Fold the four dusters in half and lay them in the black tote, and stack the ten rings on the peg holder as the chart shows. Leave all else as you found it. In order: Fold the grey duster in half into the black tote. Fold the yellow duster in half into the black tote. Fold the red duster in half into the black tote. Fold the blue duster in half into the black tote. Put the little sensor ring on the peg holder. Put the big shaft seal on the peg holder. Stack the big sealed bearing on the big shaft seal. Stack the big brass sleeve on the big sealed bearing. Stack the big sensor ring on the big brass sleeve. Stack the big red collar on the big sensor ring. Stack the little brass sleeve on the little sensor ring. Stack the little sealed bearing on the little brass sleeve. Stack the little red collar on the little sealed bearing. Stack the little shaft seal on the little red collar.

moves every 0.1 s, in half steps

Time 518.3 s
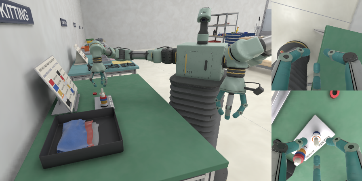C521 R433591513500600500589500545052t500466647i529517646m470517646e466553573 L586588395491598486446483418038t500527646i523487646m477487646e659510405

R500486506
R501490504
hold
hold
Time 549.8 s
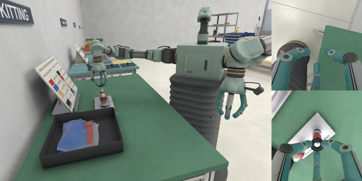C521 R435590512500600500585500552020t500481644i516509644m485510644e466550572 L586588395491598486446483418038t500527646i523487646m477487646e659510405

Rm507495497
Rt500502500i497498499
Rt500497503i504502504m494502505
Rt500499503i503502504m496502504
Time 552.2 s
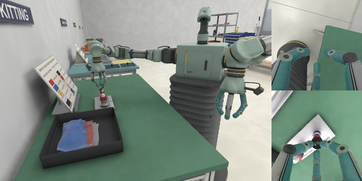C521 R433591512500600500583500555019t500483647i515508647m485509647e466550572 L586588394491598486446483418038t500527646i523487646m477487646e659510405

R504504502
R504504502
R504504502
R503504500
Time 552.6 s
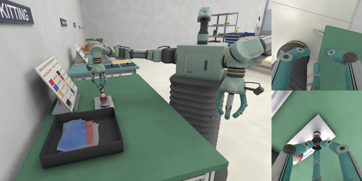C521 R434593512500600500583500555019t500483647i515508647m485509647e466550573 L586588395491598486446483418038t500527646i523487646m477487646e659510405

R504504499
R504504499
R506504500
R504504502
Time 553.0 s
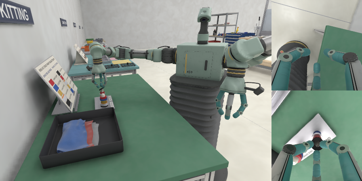C521 R434594512500600499583500555019t500483647i515508647m484509647e466551573 L586588394490598486446483418038t500527646i523487646m477487646e659510405

R504506502m501500500
R503506500
R503506500
R501496502
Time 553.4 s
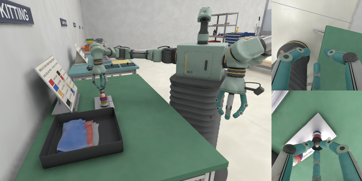C521 R434595512500600499583500555019t500483647i515508647m484509647e466551573 L586588394490598486446483418038t500527646i523487646m477487646e659510405

R500496503
hold
Rm503499499
hold
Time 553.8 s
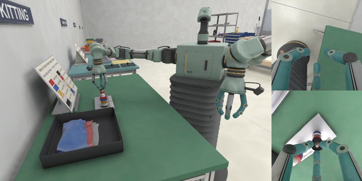C521 R434594512500600499583500555020t500483647i515508647m483510647e466551573 L586588394491598486446483418038t500527646i523487646m477487646e659510405

Rm504498499
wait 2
Rm505498498
R503500500
hold
R503500500m505498498
R504500502
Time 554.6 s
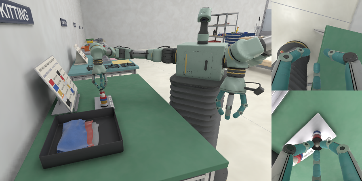C521 R434594512500600499583500555019t500483647i515508647m484509647e466551573 L586588394490598486446483418038t500527646i523487646m477487646e659510405

R506502500m505498498
hold
R503502500
R503504500m503499499
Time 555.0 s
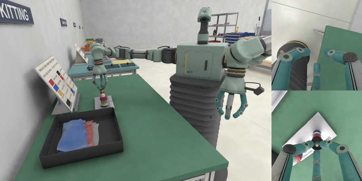C521 R435595512500600499583500555018t500483647i515508647m486508646e466551574 L586588394490598486446483418038t500527646i523487646m477487646e659510405

hold
R501506502
R501506502m502500500
R500508503
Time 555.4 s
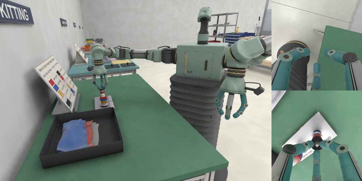C521 R435596511500600499583500555018t500483647i515508647m486508646e466551574 L586588394490598486446483418038t500527646i523487646m477487646e659510405

R500508503
R500506503m503499499
R501504504
R501504504
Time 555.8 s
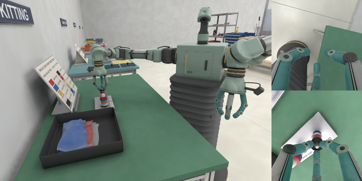C521 R435597512500600500583500555019t500483647i515508647m484509647e467552574 L586588394490599486446483418038t500527646i523487646m477487646e659510405

hold
R501502502t500500499
R501502502m505499498
hold
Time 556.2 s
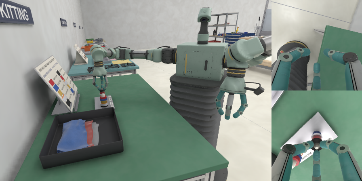C521 R435598512500600499583500555019t500483646i515508647m484509647e467552574 L586588394490598486446483418038t500527646i523487646m477487646e659510405

hold
R500500503t500500501
hold
Rm506498497
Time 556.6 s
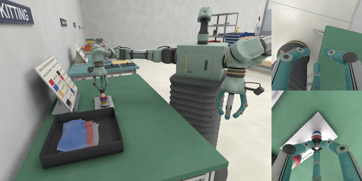C521 R435598512500600499583500555019t500483647i515508647m484509647e467552574 L586588394490598486446483418038t500527646i523487646m477487646e659510405

hold
hold
Rm507498497
R501498502
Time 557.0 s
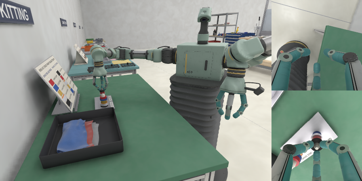C521 R435598512500600499583500555019t500483647i515508647m484509647e467552574 L586588394490598486446483418038t500527646i523487646m477487646e659510405

hold
Rt500500499
Rm507497497
R503500500m508497497
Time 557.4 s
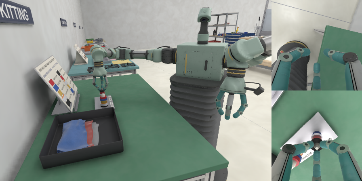C521 R435598512500600499583500555019t500483646i515508647m484509647e467552574 L586588394490598486446483418038t500527646i523487646m477487646e659510405

hold
Rt500500501m508497497
R501502502
hold
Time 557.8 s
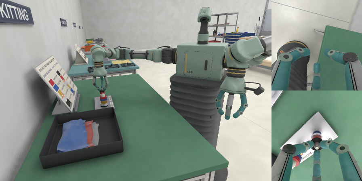C521 R435598512500600499583500555019t500483647i515508647m485509647e467552574 L586588394490598486446483418038t500527646i523487646m477487646e659510405

R500504503i500501500m507497497
hold
R500504503
hold
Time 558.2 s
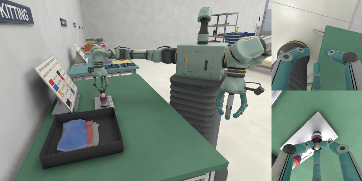C521 R435599512500600499583500555019t500483647i515509646m485509647e467552574 L586588394490598486446483418038t500527646i523487646m477487646e659510405

R500504503m507496497
hold
R500504503
Rt500500499
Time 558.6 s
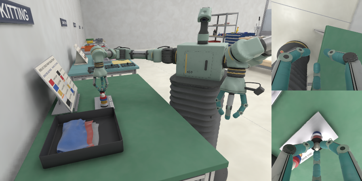C521 R435599512500600499583500555018t500483647i514509646m485509647e467552574 L586588394490598486446483418038t500527646i523487646m477487646e659510405

hold
R500504503
Ri501500501
Rm508497497
Ri499499500m506497497
Rt500505498i495497498m508496496
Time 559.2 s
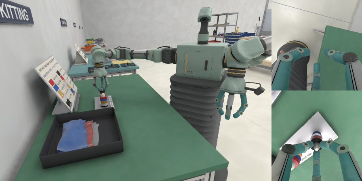C521 R436599512500600500584500555018t500482646i514508646m484508647e467552574 L586588394490598486446483418038t500527646i523487646m477487646e659510405

Rt500507497i492495496m511495495
R501498502
hold
hold
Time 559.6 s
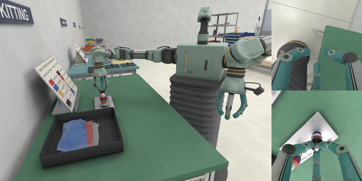C521 R435600512500600499583500555016t500483646i512507645m484508647e467552574 L586588394491599486446483418038t500527646i523487646m477487646e659510405

hold
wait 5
Rt500502499i498498499m507497497
R501500502t500483503i515508504m490507502
Rt500462503i536521504m467520502
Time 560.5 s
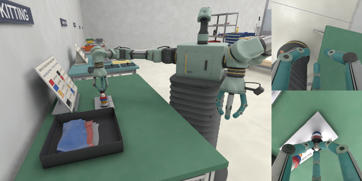C521 R435600512500600499583500555020t500480647i513508645m484509647e467552574 L586588394490598486446483418038t500527646i523487646m477487646e659510405

R500502500t500457501i539522503m460524501
Rt500467498i539523499m468519498
Ri520511497
Ri509505498m493504498
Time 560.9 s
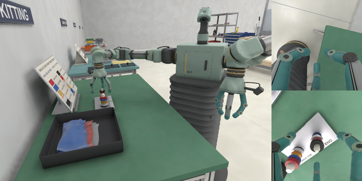C521 R435600512500600500584500555113t500435647i556532648m445532648e467553574 L585588395491599486446483418038t500527646i523487646m477487646e659510405

Rt500498499
hold
hold
hold
R503494500
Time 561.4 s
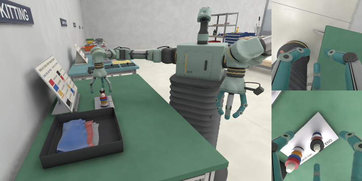C521 R435600512500600500583500555118t500433646i558533647m442534647e467553574 L586588395491598486446483418038t500527646i523487646m477487646e659510405

R503492500
R504492502
R503490503
R501488502
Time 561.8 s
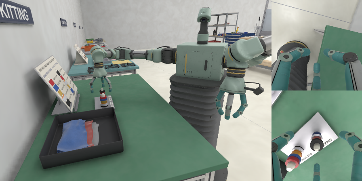C521 R435599512500600500583500555118t500433646i558533647m442534647e467552574 L586588395491598486446483418038t500527646i523487646m477487646e659510405

R501484502
R502480499
R503476500
R504472502
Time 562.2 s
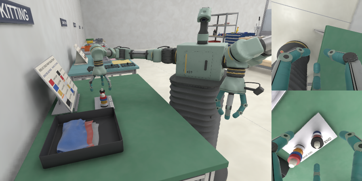C521 R435596512500600499583500555118t500433646i558533647m442534647e466552574 L586588395491598486446483418038t500527646i523487646m477487646e659510405

R505470506500502500500
R507468508502506499500
R508468512503510500500
R513470518501514502500
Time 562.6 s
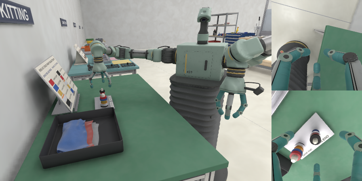C521 R436591513500600500586500552118t500433646i558533647m442534647e467550574 L586588395491598486446483418038t500527646i523487646m477487646e659510405

R520476525501518502500
R526480533500524500500
R531486539500530500500
R535490546500536500500
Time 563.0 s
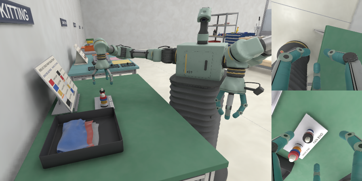C521 R440588519500600500593500537118t500433646i558533647m442534647e469550579 L586588395491598486446483418038t500527646i523487646m477487646e659510405

R538494549500538500500
R539496551500538500500
R539498551500538500500
R540498552502540499500
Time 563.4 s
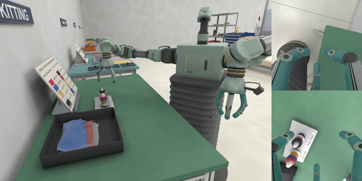C521 R447588529499600500599501513118t500433646i558533647m442534647e473551589 L586588395490598486446483418038t500527646i523487646m477487646e659510405

R540498552500540497500
R540496552499540498500
R539496551500540500500
R539496551500540500500
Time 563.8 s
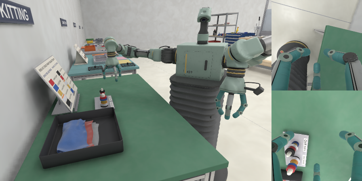C521 R454588539500600500599500486118t500433646i558533647m442534647e479552598 L586588395491598486446483418038t500527646i523487646m477487646e659510405

R536498548500538500500
R532498543500532500500
R527498534502526499500
R522496526502520499500e518494521 Le499502498
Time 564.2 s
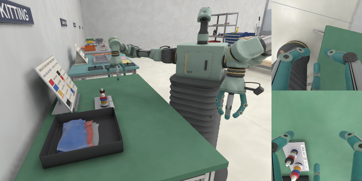C521 R459588546500600500594500466118t500433646i558533647m442534647e485553606 L586588395490598486446483418038t500527646i523487646m477487646e659510405

R516496518500514500500e515490514
hold
hold
hold
hold
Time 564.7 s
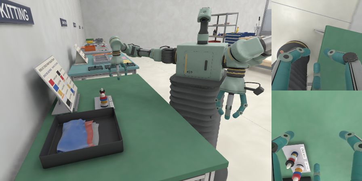C521 R460588548500600500593500462118t500433646i558533647m442534647e488552608 L586588395491599486446483418038t500527646i523487646m477487646e659511405

hold
hold
R502498499
hold
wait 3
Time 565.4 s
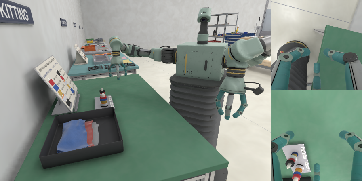C521 R460588547500600500593500462118t500433646i558533647m442534647e487552608 L586588395491598486446483418038t500527646i523487646m477487646e659511405

hold
hold
hold
hold
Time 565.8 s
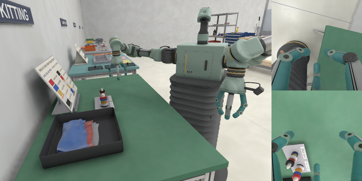C521 R460588547500600500593500462118t500433646i558533647m442534647e487552608 L586588395491598486446483418038t500527646i523487646m477487646e659511405

done
